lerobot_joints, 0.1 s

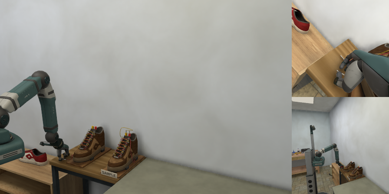R joints -19 63 114 -34 0, 518 174 -4, 0 0 -100, 94 33 0, 4, tips 17 33 106, 18 61 108, 7 44 73. Torso joints 750. Camera -510 -1370 876, 74 62 -25, 64 -77 0
{"j1.pos": -19.0, "j2.pos": 62.6, "j3.pos": 114.2, "j4.pos": -34.0, "j5.pos": -0.2, "grip.pos": 4, "thumb_x.pos": 17.2, "thumb_y.pos": 33.4, "thumb_z.pos": 106.1, "index_x.pos": 18.5, "index_y.pos": 60.9, "index_z.pos": 107.6, "middle_x.pos": 6.5, "middle_y.pos": 43.6, "middle_z.pos": 73.4, "t1.pos": 749.7}

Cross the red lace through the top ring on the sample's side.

{"j1.pos": -17.4, "j2.pos": 62.7, "j3.pos": 113.9, "j4.pos": -33.9, "j5.pos": -0.2, "grip.pos": 4, "thumb_x.pos": 17.3, "thumb_y.pos": 33.1, "thumb_z.pos": 106.1, "index_x.pos": 18.5, "index_y.pos": 60.9, "index_z.pos": 107.5, "middle_x.pos": 6.5, "middle_y.pos": 43.7, "middle_z.pos": 73.6, "t1.pos": 749.7}
